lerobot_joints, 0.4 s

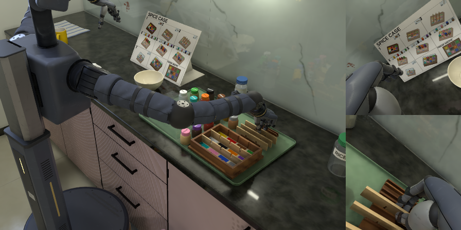R joints 57 76 -61 60 92 -46 -11, 548 -658 44, 0 0 -100, 99 -17 0, 0, tips 15 40 124, 24 55 125, 6 55 125, -10 40 62, -21 39 56. L joints 106 44 -69 116 79 -102 69, 479 149 334, 0 0 -100, -100 0 0, 96, tips 15 12 123, 21 -106 124, 4 -106 125, -13 -107 122, -28 -104 102. Torso joints 633. Base. Camera -621 -1148 960, 63 52 -57, 64 -77 0
{"right_j1.pos": 56.7, "right_j2.pos": 76.2, "right_j3.pos": -61.4, "right_j4.pos": 59.9, "right_j5.pos": 92.0, "right_j6.pos": -46.2, "right_j7.pos": -11.2, "right_grip.pos": 0, "right_thumb_x.pos": 14.6, "right_thumb_y.pos": 39.9, "right_thumb_z.pos": 124.3, "right_index_x.pos": 24.0, "right_index_y.pos": 54.8, "right_index_z.pos": 125.2, "right_middle_x.pos": 5.9, "right_middle_y.pos": 55.2, "right_middle_z.pos": 124.9, "right_ring_x.pos": -10.0, "right_ring_y.pos": 40.2, "right_ring_z.pos": 62.1, "right_little_x.pos": -20.7, "right_little_y.pos": 39.2, "right_little_z.pos": 55.7, "left_j1.pos": 106.2, "left_j2.pos": 43.7, "left_j3.pos": -68.6, "left_j4.pos": 116.3, "left_j5.pos": 79.3, "left_j6.pos": -102.4, "left_j7.pos": 68.6, "left_grip.pos": 100, "left_thumb_x.pos": 15.1, "left_thumb_y.pos": 12.0, "left_thumb_z.pos": 123.1, "left_index_x.pos": 21.1, "left_index_y.pos": -105.7, "left_index_z.pos": 124.2, "left_middle_x.pos": 4.0, "left_middle_y.pos": -106.2, "left_middle_z.pos": 125.3, "left_ring_x.pos": -12.5, "left_ring_y.pos": -106.9, "left_ring_z.pos": 121.6, "left_little_x.pos": -28.1, "left_little_y.pos": -104.4, "left_little_z.pos": 102.2, "t1.pos": 633.4, "forward.pos": 0.0, "left.pos": 0.0, "turn_left.pos": 0.0}

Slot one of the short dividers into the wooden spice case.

{"right_j1.pos": 59.8, "right_j2.pos": 79.1, "right_j3.pos": -61.7, "right_j4.pos": 66.4, "right_j5.pos": 82.2, "right_j6.pos": -49.6, "right_j7.pos": 5.8, "right_grip.pos": 0, "right_thumb_x.pos": 16.7, "right_thumb_y.pos": 54.9, "right_thumb_z.pos": 118.8, "right_index_x.pos": 21.9, "right_index_y.pos": 46.8, "right_index_z.pos": 122.6, "right_middle_x.pos": 5.6, "right_middle_y.pos": 48.8, "right_middle_z.pos": 122.2, "right_ring_x.pos": -9.9, "right_ring_y.pos": 40.7, "right_ring_z.pos": 57.8, "right_little_x.pos": -20.9, "right_little_y.pos": 39.9, "right_little_z.pos": 52.8, "left_j1.pos": 106.2, "left_j2.pos": 43.7, "left_j3.pos": -68.6, "left_j4.pos": 116.3, "left_j5.pos": 79.3, "left_j6.pos": -102.4, "left_j7.pos": 68.6, "left_grip.pos": 100, "left_thumb_x.pos": 15.1, "left_thumb_y.pos": 12.0, "left_thumb_z.pos": 123.1, "left_index_x.pos": 21.1, "left_index_y.pos": -105.7, "left_index_z.pos": 124.2, "left_middle_x.pos": 4.0, "left_middle_y.pos": -106.2, "left_middle_z.pos": 125.3, "left_ring_x.pos": -12.5, "left_ring_y.pos": -106.9, "left_ring_z.pos": 121.5, "left_little_x.pos": -28.1, "left_little_y.pos": -104.4, "left_little_z.pos": 102.2, "t1.pos": 633.5, "forward.pos": 0.0, "left.pos": 0.0, "turn_left.pos": 0.0}
